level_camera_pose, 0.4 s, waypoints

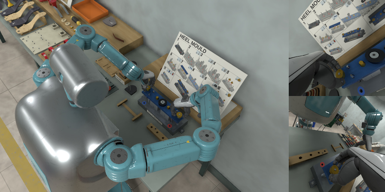R 169 1055 737, -1 100 0, -91 -1 42, 30, tips 15 24 124, 24 69 125, 7 70 125. L 13 1055 917, 0 100 -1, -63 0 -77, 30, tips 15 -24 124, 24 -70 125, 7 -69 125. Base. Camera 1176, 0 78 63, 100 1 0
R542764434499600500409499542030t500500500i500500500m500500500 L503764479500600499437500423030t500500500i500500500m500500500 B500500500

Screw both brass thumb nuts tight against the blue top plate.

R542764434500600500413500451029t499500500i500499500 L503764479500600500525500403030m499500500
